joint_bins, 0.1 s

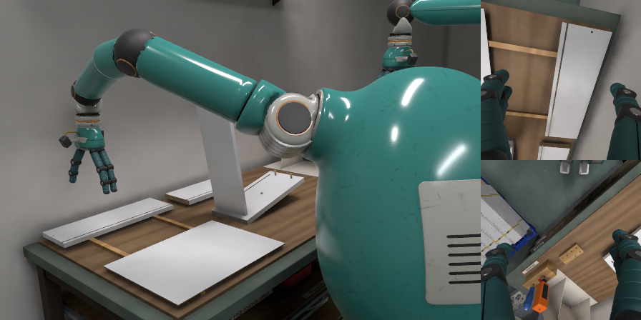R joints 138 66 -88 111 126 -91 -24, 383 -121 340, 0 -1 -100, -10 100 -1, 126, tips 0 -75 145, 12 74 147, -12 74 147. L joints -11 122 -13 67 -46 69 21, 339 703 166, -3 6 -100, 62 78 3, 126, tips 0 75 145, 12 -74 147, -12 -74 147. Torso joints 449. Base. Camera -775 391 480, 97 -7 -24, -8 -100 -3

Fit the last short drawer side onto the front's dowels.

127 128 128 128 128 129 128 254 128 128 128 128 128 128 128 128 128 137 123 125 133 119 129 133 255 128 128 128 128 128 128 128 128 128 129 128 128 128
